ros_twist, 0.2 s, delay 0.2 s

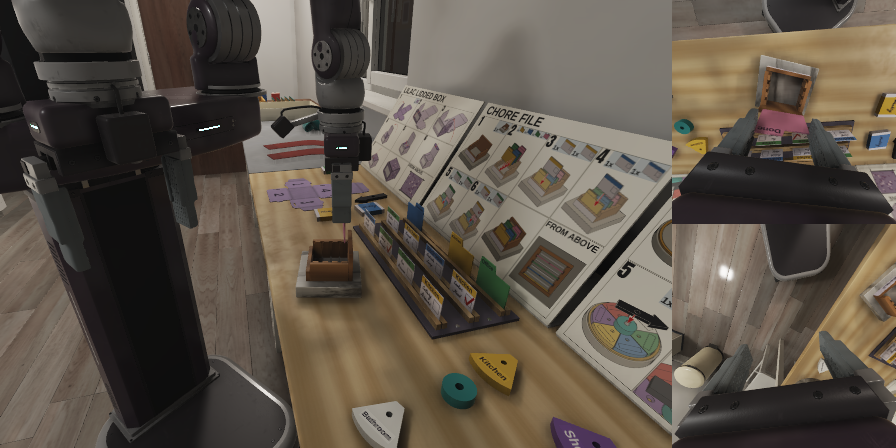R 322 -137 979, 0 0 -100, 0 100 0, 94. L 334 174 906, 0 1 -100, -63 77 1, 70. Base. Camera 665 -261 1140, -55 71 -44, 79 62 0

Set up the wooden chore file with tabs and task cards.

right_twist: {linear: {x: 0.002, y: 0.000, z: 0.000}, angular: {x: 0.00, y: 0.00, z: 0.00}}
right_gripper: {position: 0.094}
left_twist: {linear: {x: -0.004, y: -0.005, z: -0.026}, angular: {x: -0.02, y: 0.00, z: -0.02}}
left_gripper: {position: 0.064}
cmd_vel: {linear: {x: 0.000, y: 0.000}, angular: {z: 0.00}}
